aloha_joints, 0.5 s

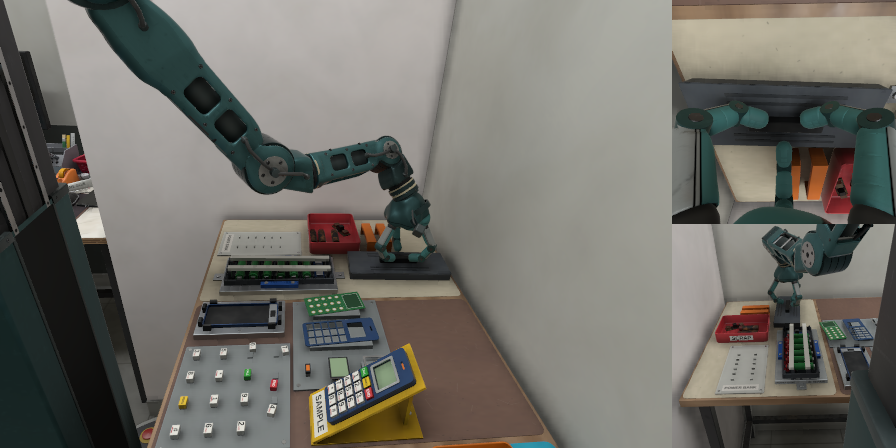R joints -23 31 63 -34 -73 -119, 570 140 22, 0 0 -100, -83 56 0, 38, tips 0 -27 137, 24 14 137, -24 14 136. Torso joints 742. Base. Camera 280 -575 496, 17 87 -46, 99 -16 5
[-0.396, 0.539, 1.102, -0.599, -1.271, -2.081, 0.26, 0.000, -0.027, 0.137, 0.024, 0.014, 0.137, -0.024, 0.014, 0.136, 0.742, 0.000, 0.000, 0.000]

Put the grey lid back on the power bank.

[-0.396, 0.544, 1.027, -0.620, -1.229, -2.015, 0.26, 0.000, -0.027, 0.137, 0.024, 0.014, 0.137, -0.023, 0.014, 0.136, 0.743, 0.000, 0.000, 0.000]
